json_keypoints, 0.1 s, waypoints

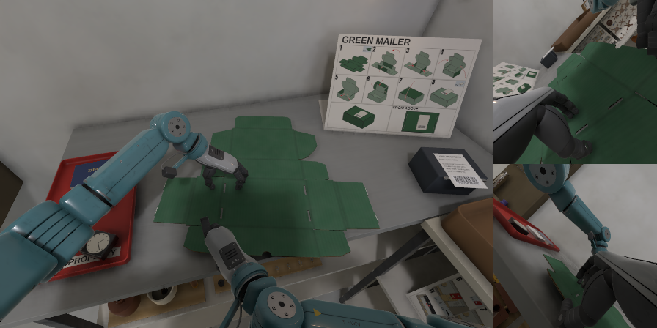R 365 73 851, 49 29 -82, 71 42 57, 30, tips 18 15 107, 16 76 108, 6 44 74. L 535 59 837, 1 -1 -100, -6 100 -1, 55, tips 14 -12 124, 21 -81 125, 4 -83 125. Base. Head 0 48. Camera 147 0 1350, 67 0 -74, 0 -100 0
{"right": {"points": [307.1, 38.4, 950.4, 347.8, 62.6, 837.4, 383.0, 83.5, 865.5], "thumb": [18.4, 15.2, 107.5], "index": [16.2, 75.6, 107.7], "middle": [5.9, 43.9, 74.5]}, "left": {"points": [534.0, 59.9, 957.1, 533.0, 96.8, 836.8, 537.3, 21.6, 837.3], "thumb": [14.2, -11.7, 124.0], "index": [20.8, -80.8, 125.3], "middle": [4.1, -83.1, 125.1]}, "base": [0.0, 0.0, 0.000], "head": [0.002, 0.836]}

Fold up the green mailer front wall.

{"right": {"points": [316.0, 37.3, 956.5, 363.6, 64.9, 848.4, 388.1, 79.7, 868.7], "thumb": [13.6, 20.7, 105.9], "index": [15.9, 75.6, 107.5], "middle": [6.0, 43.2, 75.2]}, "left": {"points": [534.0, 59.9, 936.2, 531.5, 99.9, 816.8, 536.6, 23.9, 815.6], "thumb": [14.3, -14.7, 124.1], "index": [20.2, -88.4, 125.3], "middle": [3.8, -84.8, 126.1]}, "base": [0.2, -0.1, 0.000]}
